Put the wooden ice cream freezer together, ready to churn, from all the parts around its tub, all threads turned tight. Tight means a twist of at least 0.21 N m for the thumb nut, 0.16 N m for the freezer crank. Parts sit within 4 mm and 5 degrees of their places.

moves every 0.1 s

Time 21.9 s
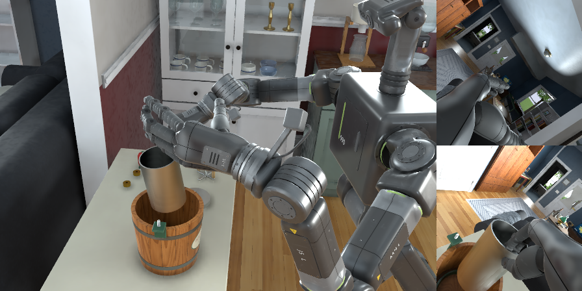C530 R482655495476597491410474464000t514539624i523551625m505554625r490543556l478541551e535644580 L494575403467484593593511535096t515512623i521394624m504394625r487393622l472396602e565657378

R501542500
R501547501e512522504
R501549501e513522504
R501548501e513522503
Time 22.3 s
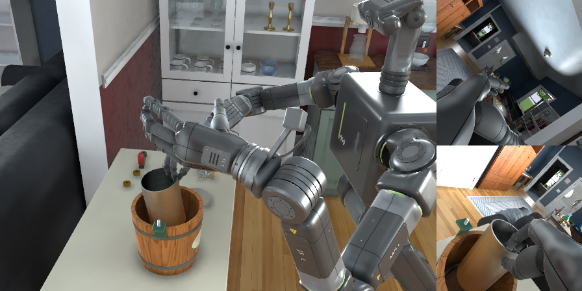C530 R482675495475597491410474464000t514539624i523551625m505554625r490543556l478541551e539653582 L494575403467484593593511535096t515512623i521394624m504394625r487393622l472396602e565657378

R501545501e512521501
R501540501e511518500
R501530501m500488493e509514499
R501522501e506510499
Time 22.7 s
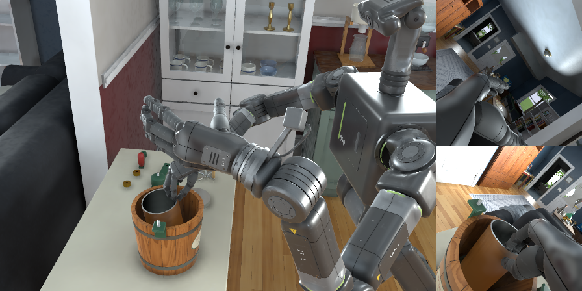C530 R481692495476597491410474464000t514539624i523551625m506554625r490543556l478541551e544660582 L494575403467484593593511535096t515512623i521394624m504394625r487393622l472396602e565657378

R501515501e504507499
R501511501
R502509501500500498500
R503508502502500494500
